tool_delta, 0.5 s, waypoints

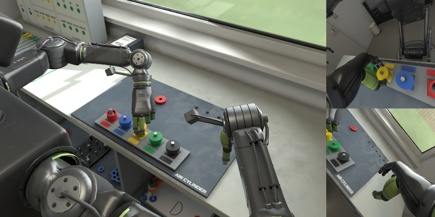R 157 551 473, -1 100 -1, 30 1 96, 58, tips 15 10 124, 24 83 125, 6 83 125, -10 40 66, -21 40 59. L -96 644 666, -2 100 1, -6 -1 100, 37, tips 15 -20 124, 24 -73 125, 6 -72 124, -10 -43 56, -22 -42 51. Base. Camera 709, -2 65 76, 100 2 0

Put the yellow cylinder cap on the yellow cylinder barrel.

R500500500500500500499t500500500i500500500m500500500r500500500l500500500 L500500502498498615485t500483496i499510498m500509498r500500500l501500500 B500500500
